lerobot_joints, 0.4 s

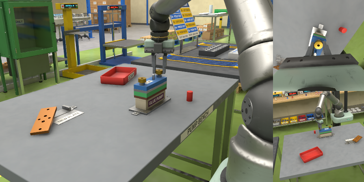R joints 57 40 27 79 -19 66 -140, 498 -389 127, 0 0 -100, -93 -37 0, 28. Torso joints 498. Base. Camera 6 487 383, 54 -78 -32, -83 -56 -1
{"j1.pos": 57.0, "j2.pos": 40.1, "j3.pos": 26.9, "j4.pos": 78.8, "j5.pos": -18.8, "j6.pos": 65.6, "j7.pos": -139.7, "grip.pos": 26, "t1.pos": 498.4, "forward.pos": 0.0, "left.pos": 0.0, "turn_left.pos": 0.0}

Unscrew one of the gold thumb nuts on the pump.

{"j1.pos": 57.1, "j2.pos": 40.2, "j3.pos": 27.1, "j4.pos": 78.8, "j5.pos": -19.0, "j6.pos": 65.5, "j7.pos": -141.2, "grip.pos": 35, "t1.pos": 498.2, "forward.pos": 0.0, "left.pos": 0.0, "turn_left.pos": 0.0}
